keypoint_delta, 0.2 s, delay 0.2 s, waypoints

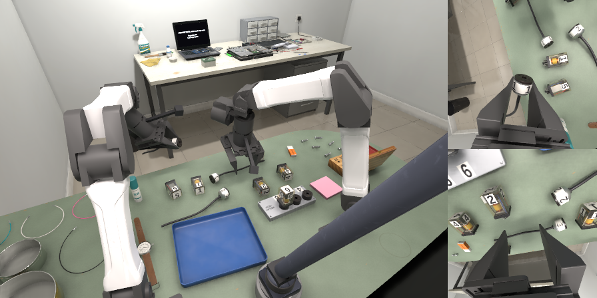R 57 528 615, -3 97 22, -95 4 -30, 60. L -164 456 667, 42 85 33, -5 39 -92, 31. Camera 611, -1 59 81, 100 2 0

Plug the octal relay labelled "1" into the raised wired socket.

R461502504502500500502501499 L462498467512485530509484509
